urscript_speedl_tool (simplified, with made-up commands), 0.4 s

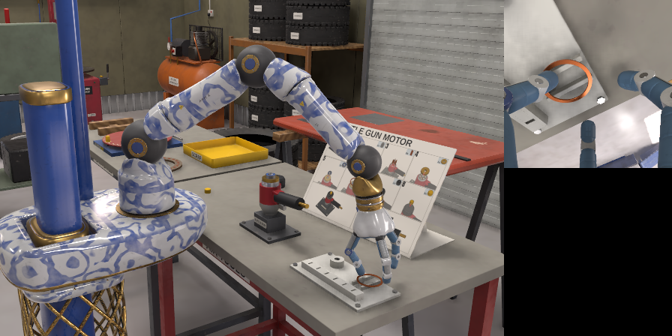R 290 591 1126, 19 98 -9, 89 -21 -40, 69, tips 0 -43 147, 37 21 146, -37 21 146. Base. Camera 637, 0 30 95, 100 0 0

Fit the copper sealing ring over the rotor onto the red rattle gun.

speedl(in_tool([-0.010, -0.033, -0.016, 0.32, 0.02, 0.01]), a=5)
rq_move(130)
set_thumb([0.000, 0.000, 0.000])
set_index([0.000, 0.000, 0.000])
set_middle([0.000, 0.000, 0.000])
set_base([0.000, 0.000, 0.000])
